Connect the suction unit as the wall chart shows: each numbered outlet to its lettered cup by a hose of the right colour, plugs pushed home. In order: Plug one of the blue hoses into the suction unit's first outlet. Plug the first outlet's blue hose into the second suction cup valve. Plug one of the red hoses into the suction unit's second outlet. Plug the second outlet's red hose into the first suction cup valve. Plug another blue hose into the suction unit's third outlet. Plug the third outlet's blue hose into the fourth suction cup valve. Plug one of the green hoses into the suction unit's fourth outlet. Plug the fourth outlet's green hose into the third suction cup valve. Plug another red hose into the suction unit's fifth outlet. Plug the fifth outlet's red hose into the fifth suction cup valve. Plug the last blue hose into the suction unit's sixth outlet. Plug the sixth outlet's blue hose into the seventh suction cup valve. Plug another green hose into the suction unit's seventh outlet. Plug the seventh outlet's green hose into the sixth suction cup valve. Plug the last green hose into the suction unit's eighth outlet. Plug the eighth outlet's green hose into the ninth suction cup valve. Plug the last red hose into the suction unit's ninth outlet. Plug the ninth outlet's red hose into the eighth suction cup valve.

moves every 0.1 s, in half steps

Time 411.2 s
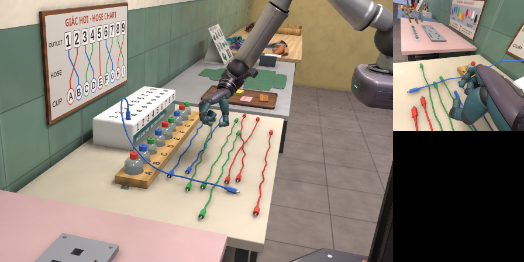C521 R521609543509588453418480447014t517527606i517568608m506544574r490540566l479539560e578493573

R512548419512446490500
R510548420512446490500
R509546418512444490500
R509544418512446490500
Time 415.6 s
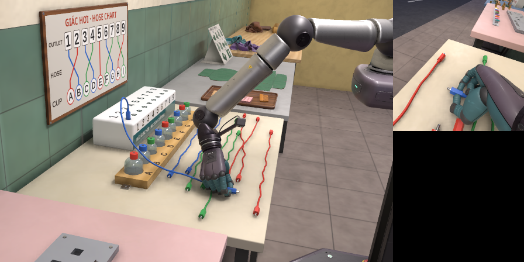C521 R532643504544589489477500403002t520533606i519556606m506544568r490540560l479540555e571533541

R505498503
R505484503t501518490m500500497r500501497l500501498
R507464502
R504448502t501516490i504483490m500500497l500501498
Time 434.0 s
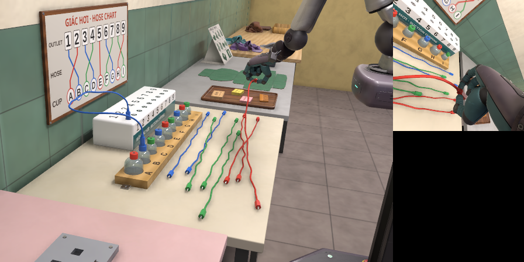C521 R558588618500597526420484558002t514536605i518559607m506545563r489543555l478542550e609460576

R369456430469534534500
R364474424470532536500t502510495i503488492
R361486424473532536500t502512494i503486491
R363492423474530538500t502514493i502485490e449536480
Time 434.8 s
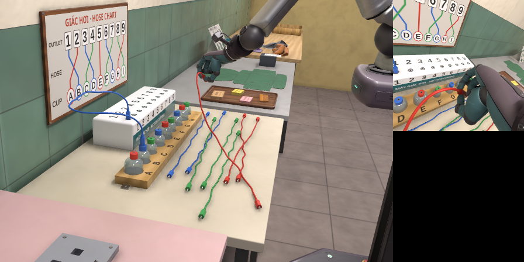C521 R507583590462592501456481588000t511537604i519557607m506545563r489543555l478542550e596470566

R361508440475526545500
R365516453474526546500
R368524469474526546500
R375540502474524546500
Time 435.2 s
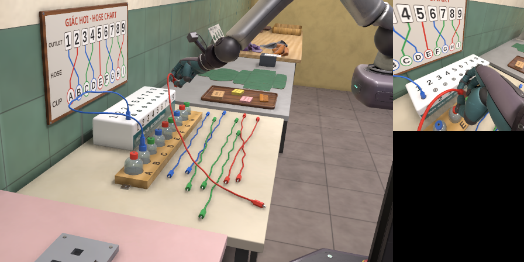C521 R485585582441581495473485595000t511537604i519557607m506545563r489543555l478542550e584484563

R381558531472522545500
R390574550474520541500
R401582553477518535500
R416580538482512526500
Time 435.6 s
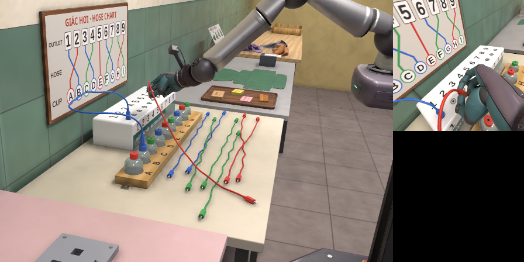C521 R462598589421561493489497599000t511537604i519557607m506545563r489543555l478542550e572506566

R433572520489508518500
R451556508
R467540505497502505500
R483522504
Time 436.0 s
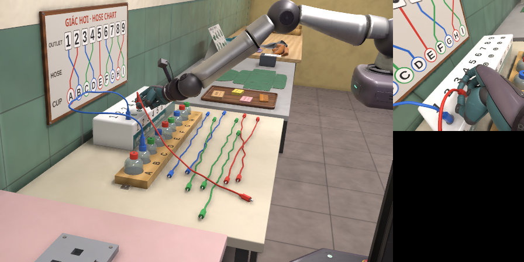C521 R453607590418556493492500600000t511537604i519557607m506545563r489543555l478542550e568524568

Rt507517491i503483488m500500499
Rt506512495i502486492
Rt506508497i502490494m500501498
Rt506507497i501491495m500501499
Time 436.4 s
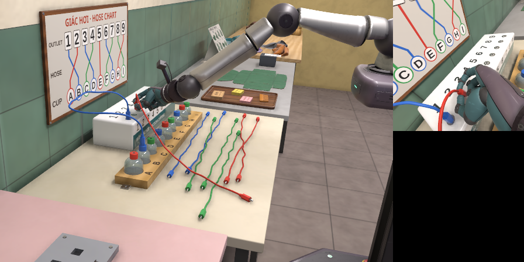C521 R452608590417556493492501600000t511536605i521557607m506545562r489543555l478542550e568527568

Rt505508497
Ri499492495m500500501
hold
hold
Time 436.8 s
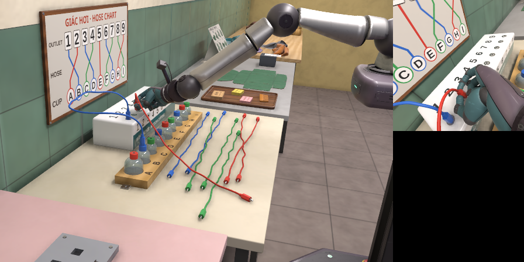C521 R452608590418556493492500600002t513535606i519557607m506546562r489543555l478542550e568527568

R503496500
hold
hold
R504498502
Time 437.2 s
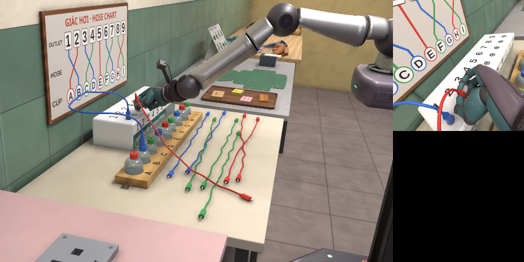C521 R452608590418556493492500600002t513535606i519557607m506546562r489543555l478542550e568527568

R503498503494504502500t504510495
R501498502485510505500
R500496503477514507500
R500496503472516508500
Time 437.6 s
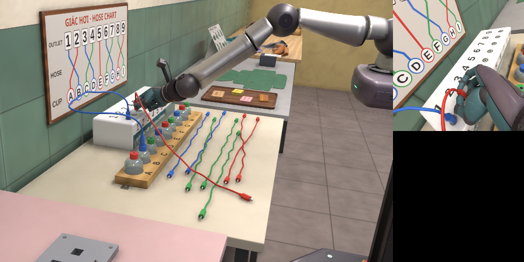C521 R452608590416553493497509600002t513535606i519557607m506546562r489543555l478542550e568527569

R500496503471516509500
R498496501471518509500
R498498501477514507500
R501498502485508505500
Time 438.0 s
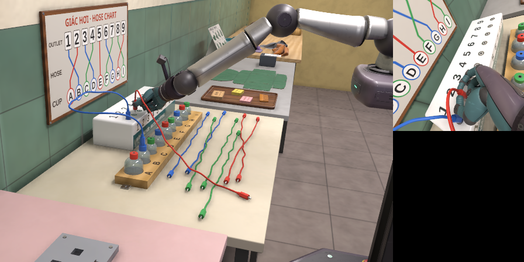C521 R451608590413548493506525597002t513535606i519557607m506546562r489543555l478542550e568528571

R503498503
hold
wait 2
R500500500503498500500
R500502500504498499500
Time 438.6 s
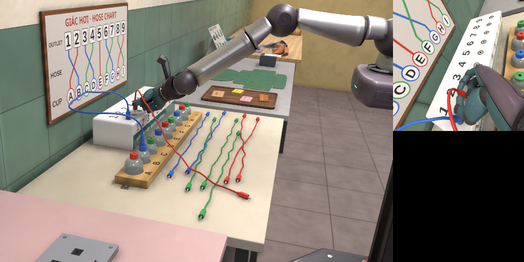C521 R451608590412547493506526596002t513535606i519557607m506546562r489543555l478542550e568528572

R500506500504498499500
R501506502
R501506502
R501506502
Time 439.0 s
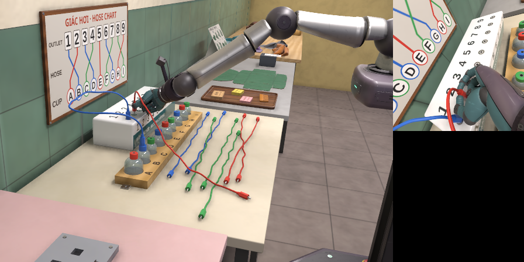C521 R450609590413548493505524597002t513535606i519557607m506546562r489543555l478542550e568530571

R503506500
R504506502
R504504502
R504504502
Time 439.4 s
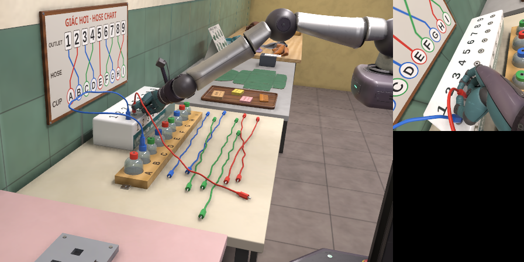C521 R450610590412548493505524597002t513535606i519557607m506546562r489543555l478542550e568531571

R504506502i501492496
R503506500
Rt504513494i502490495
R503498500t504515492i502488493
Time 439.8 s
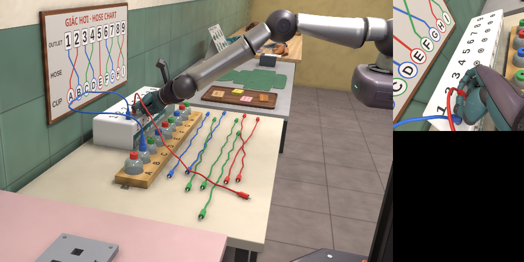C521 R450611590412548493505524597001t513535606i520557607m506546562r489543555l478542550e567532571

Rt504517491i502487492
hold
hold
Ri503486492
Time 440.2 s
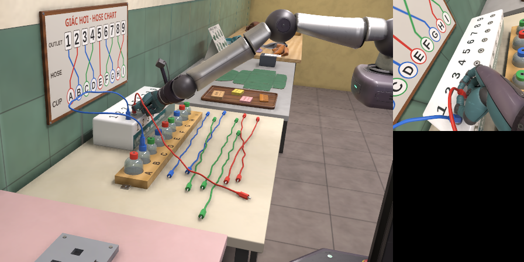C521 R450611590413548493505524597000t512536605i519557607m506546562r489543555l478542550e568532571

hold
hold
Rt506518489i504484489
R503498500505498496500t506520488i504482488
R503498497511496485500
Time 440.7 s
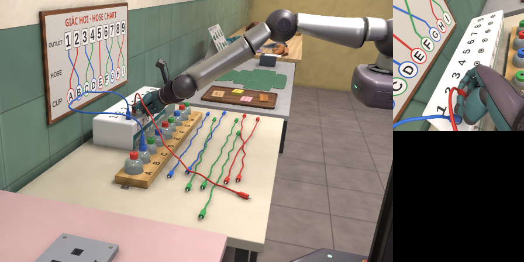C521 R450611590413549493505523597000t512536605i519557607m506546562r489543555l478542550e568532571

R503500497513496484500t506520488
R503504497511498488500
R504506499507498496500t506516491i503486491
R506510500504500499500
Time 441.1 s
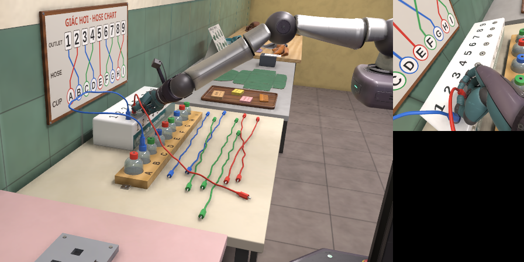C521 R450611589417555495504516599000t512536605i519557607m506546562r489543555l478542550e567533571

R506512500504500499500t506518490i503484490
R507516499505498496500t507520488i504482488
R507518499t506520488
R508518501
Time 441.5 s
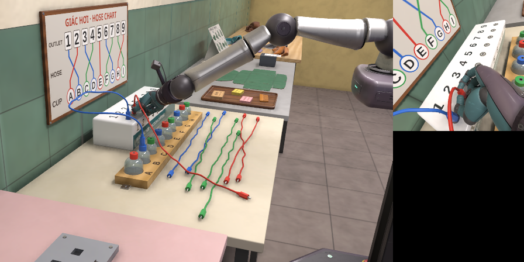C521 R450612589417556496504513599000t512536605i519557607m506546562r489543555l478542550e567534570

R508522501500500497500
R508524501
R503498500500500500500
R506498500t507520489i503483489
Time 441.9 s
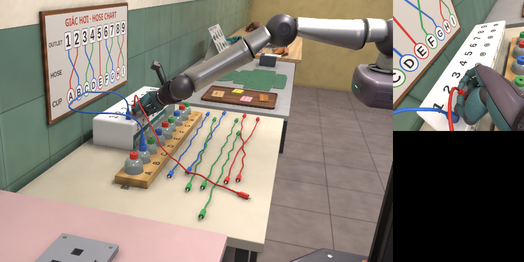C521 R450612589418557496504512599000t513536604i519557607m506546562r489543555l478542550e567535570

hold
hold
hold
hold
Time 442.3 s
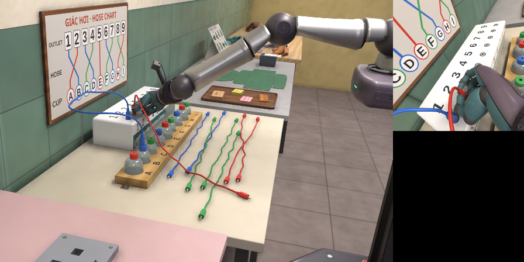C521 R450612589418556496504513599000t513536605i519557607m506546562r489543555l478542550e567534570

R507498502497500497500
R507498505489500493500
R507496508481500490500
R507498508
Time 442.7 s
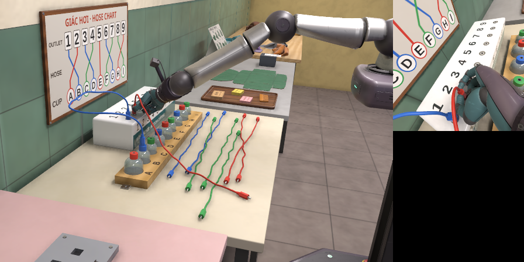C521 R450612590420559492504519598000t513536605i519557607m506546562r489543555l478542550e568533572

R505502503490500495500
R506506500499500498500
R506508500
R507510502500500494500
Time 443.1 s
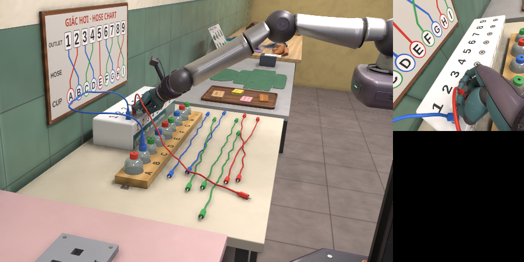C521 R450612590420560491504520598000t513536605i519557607m506546562r489543555l478542550e568532574

R505512503498500491500
R507514502503500492500
R509514498510500497500
R510514497512500505500
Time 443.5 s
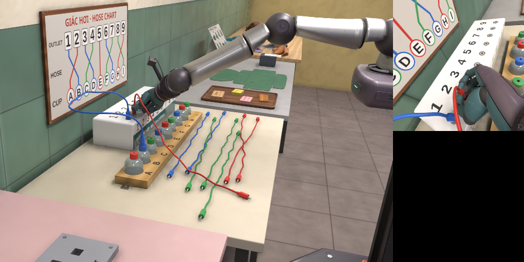C521 R450612590422563492505518598000t513536605i519557607m506546562r489543555l478542550e568534573

R511514498508500512500
R513514500498500513500
R513514502488500508500
R508516503486502496500
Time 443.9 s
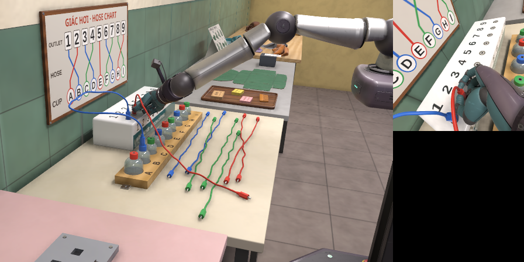C521 R450612590418557492503518598000t513536605i519557607m506546562r489543555l478542550e568533572

R505516503490500488500
R506518500500500484500
R506520498507500486500
R509522498507500496500
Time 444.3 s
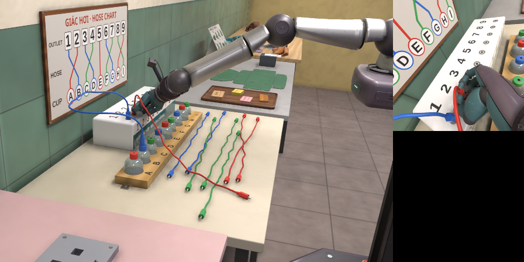C521 R450613590423563493505518598000t514536605i519557607m506546562r489543555l478542550e568535574

R510518499502500506500
R513520500
R513524500
R501498502500500500500
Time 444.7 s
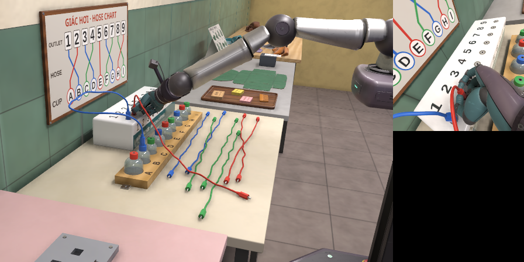C521 R450613590420560493504517598000t514536605i519557607m506546562r489543555l478542550e568535573

hold
hold
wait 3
Rt506517491i503485491
R504498502t502508497i501493497
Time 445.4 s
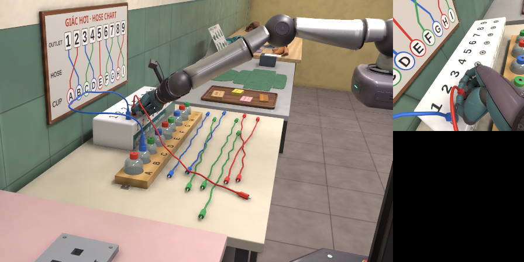C521 R450613590421561493504517598000t514536605i519557607m506546562r489543555l478542550e568535573

Rt500499500i501500500
Rt500497501i500502500
Rt500495501i500504500
Rt501491500i498510500m500499504r500498504l500499503
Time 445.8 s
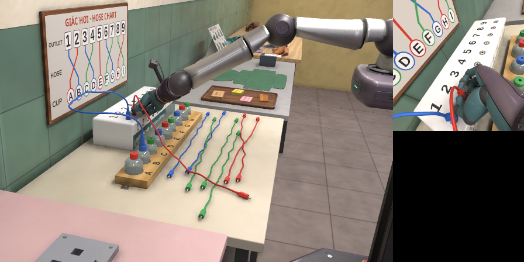C521 R450613590421561493504517598005t513533606i519560607m506546562r489543555l478542550e568535573

Rt503491501i498510500m500499506r500499503
Rt503496500i498506500r501498508l501498506
Rm500500506l501499503
Rt502501500i500499500m500500505r500499506
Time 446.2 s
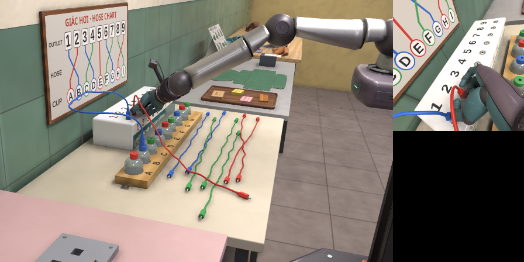C521 R450613590421561493504517598016t516525606i517569607m506545568r490541560l478540555e568535573

R504498502m500499505r500500506l501499503
R522490505501494502500m500499503r500500507
R549476511504488502500m500499502r500501507
R570464517507482505500r500501505l500500502
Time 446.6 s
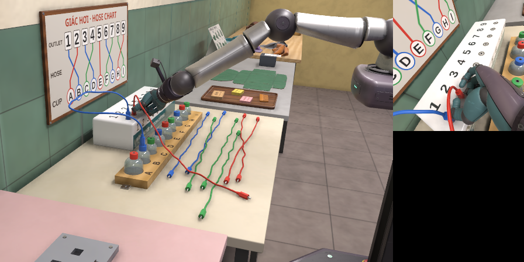C521 R453612590421560491501516599015t517526606i517568607m506543574r490540569l479539558e568529574

R569448522512472508500r499500500
R559442526518462511500r500500498
R549440526520456511500r500499497
R546444523520456511500r500500498
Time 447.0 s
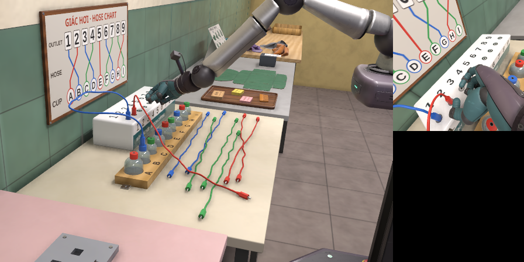C521 R463602594420557481481505598014t517526606i517568607m506543574r490540569l479539560e571509574

R552446511520454511500r500500498
R561448498522450513500
R574452484522448513500
R586458471519446513500r500500499
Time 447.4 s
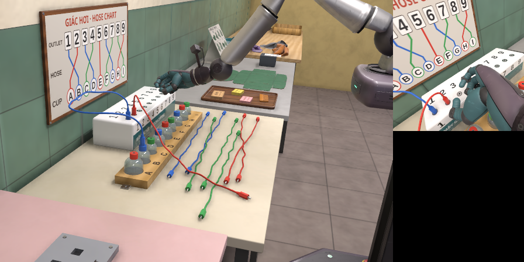C521 R473593594424555467455491589014t517526606i517568607m506543574r490540567l479539560e578498586

R598464458518446511500
R610470447518444508500
R617482437517444504500
R619494427515444503500
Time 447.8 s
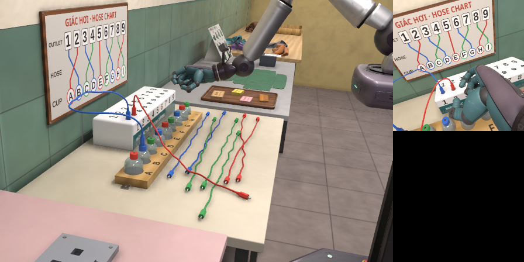C521 R492588585434557450430479568014t517526606i517568607m506543574r490540566l479539560e586490597

R611510418514444498500
R602526410515444495500
R588542406516446491500
R578556404516446489500
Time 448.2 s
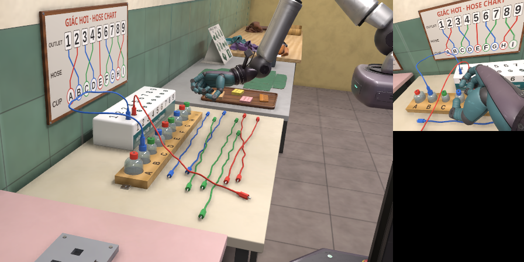C521 R509591572452562438413476544014t517526606i517568607m506543574r490540566l479539560e589487599

R566564404518446487500
R556570405517446486500e469530476
R547570407518448487500e466534469
R541568410518448487500e464536465
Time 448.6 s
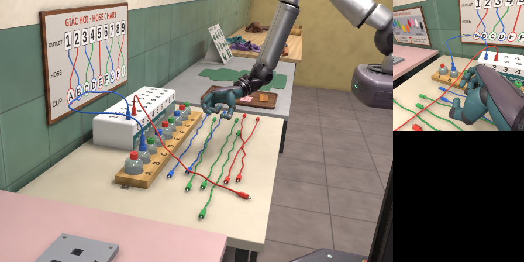C521 R522605553481573434402482508014t517526606i517568607m506543574r490540566l479539560e584491596

R536562413518448490500e466534461
R532556415518448490500
R531550416518448493500
R528542413519448494500
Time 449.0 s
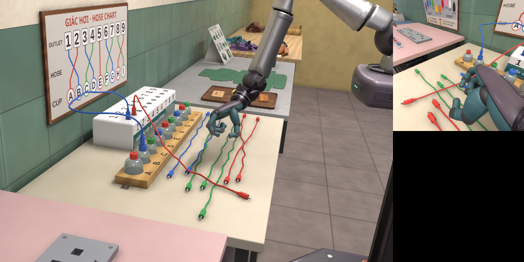C521 R529616538506580440404489476014t517526606i517568607m506543574r490540566l479539560e579497588

R528536413519446497500
R527532411519446497500
R524530414517448498500
R522526418516452500500
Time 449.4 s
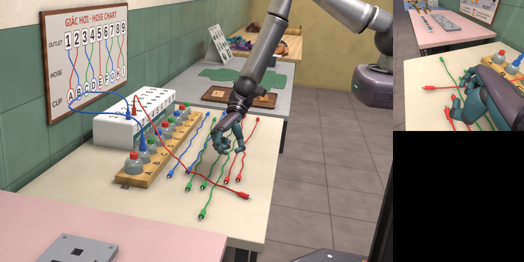C521 R534622523525586454417495445014t517526606i517568607m506543574r490540566l479539560e575500576

R521524426514458501500
R522522436511464501500
R518518450508472501500
R514514464506480500500
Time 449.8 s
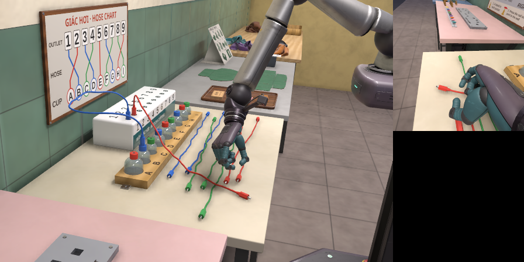C521 R537627511534588468431499427014t517526606i517568607m506543574r490540566l479539560e573504563

R509510479503488500500
hold
R503500497
hold
hold
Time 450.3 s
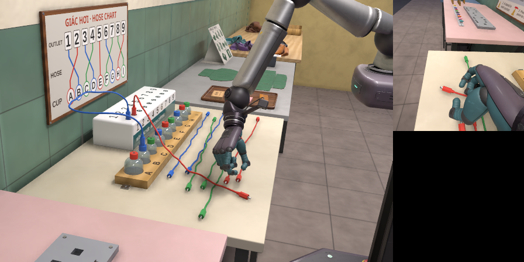C521 R538628508535589471435501424014t517526606i517568607m506543574r490540566l479539560e573505560

R505512485
R510528468498498501500
R513542454500496503500
R513546454
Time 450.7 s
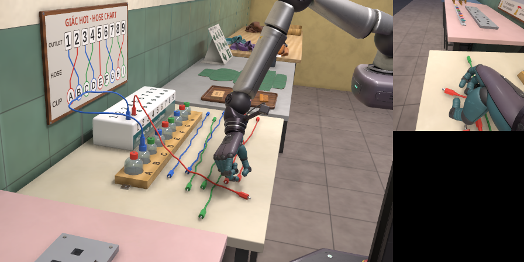C521 R539632504535589471436500423014t517526606i517568607m506543574r490540566l479539560e572509558

R511546467
R506546479
R505542490
R505534496e493534504
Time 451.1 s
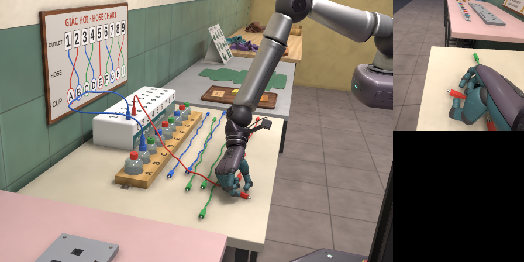C521 R540639499535589471437500423014t517526606i517568607m506543574r490540566l479539560e570516555

R503522500e494526505
R501512502e495518507
Re497512503
Rt499505501i500496501
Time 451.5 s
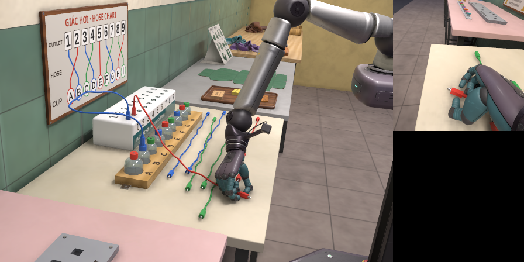C521 R540643499535589471437499423014t519526606i518567607m506543574r490540566l479539560e570519556

hold
Ri500496501
Ri500496500
Ri500496500
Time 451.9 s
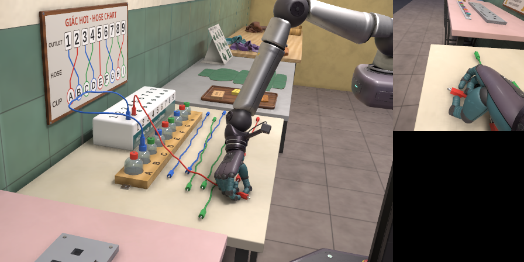C521 R540642499534589471437499423009t519530606i518564607m506543574r490540566l479539560e569519556

Rt498498501i500496501
Rt498497500i500496501
Ri500496501
Ri500496501
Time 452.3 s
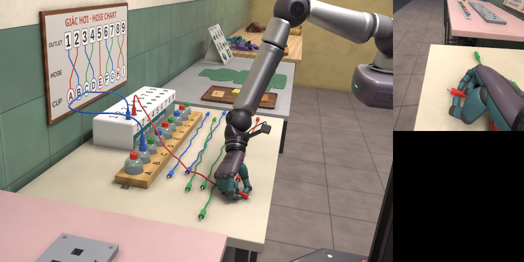C521 R540643498534589471437499423007t519529606i518559607m506543574r490540566l479539560e569519556

Ri500496501
Rt499502500i500498500
Rt500510497i502492496m500500498r500500498l500500498
Rt501518493i503486491m500500497r500500497
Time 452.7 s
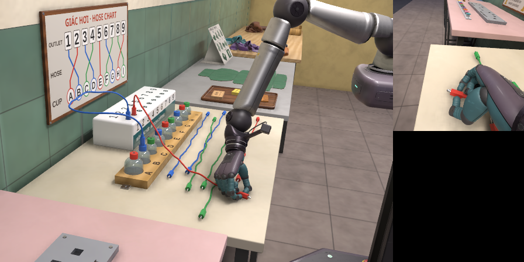C521 R540643498534589471437499423005t519530605i519556607m507543574r490540566l479539559e569519556

Rt501519492i503484490m500500497l501500497
Rt501518491i503483490m500500497r500500497l501501497
Rt500518491m500500497r500500497
Rm500500497r500500497l501500498
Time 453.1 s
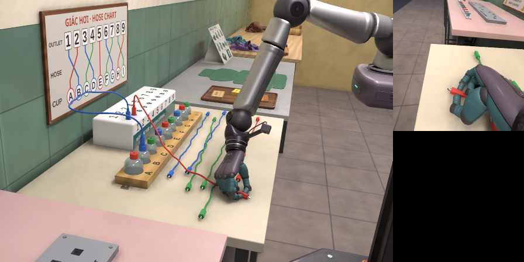C521 R540643499534589471437499423002t520533606i519556606m507543570r490540562l479540556e569519556

Rm500500497r500500497l500500498
R504500502
R504488502m500500497r500501497l500500498
R504472502
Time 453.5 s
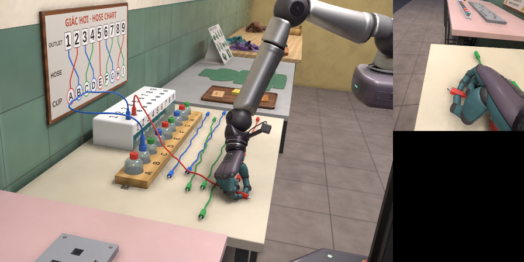C521 R540642499535589471437500423002t519533606i519556607m507543566r490540559l479540554e570518556

R504452502t501518489i504482489m500500497l500501498
R504450502t501514491i503486492m500501498r499501498
R504468502t501509494i502490495m500501498l500501498
Rt501507495i502491496l500501499
